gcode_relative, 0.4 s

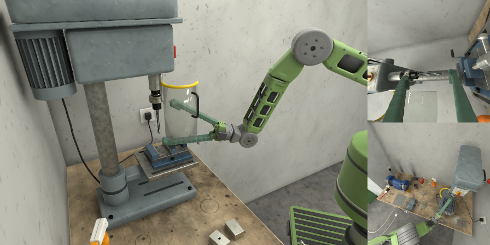R 191 -831 329, 38 -89 24, 9 -22 -97, 140. Camera 919 -515 712, -85 -30 -44, -32 95 -2

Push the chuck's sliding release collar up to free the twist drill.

G91 G1 X9.1 Y-22.1 Z5.6
